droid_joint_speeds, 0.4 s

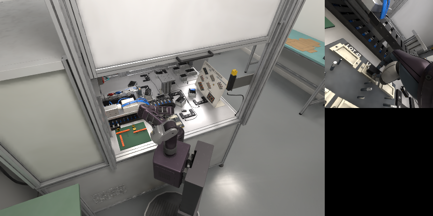R joints 89 21 120 105 -35 -61 -106, 301 -567 57, -3 -7 -100, 69 -72 3, 6, tips 13 27 104, 13 55 105, 5 37 53, -9 35 47, -18 35 43. Torso joints 732. Base. Camera -113 486 1252, 28 -67 -69, -92 -38 0

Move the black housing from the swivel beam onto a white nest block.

[-0.02, 0.00, 0.01, -0.01, 0.02, 0.00, 0.00, 1.00, 0.000, 0.000, 0.000, 0.000, 0.000, 0.000, 0.000, 0.000, 0.000, 0.000, 0.000, 0.000, 0.000, 0.000, 0.000, 0.000, 0.000, 0.000, 0.000]
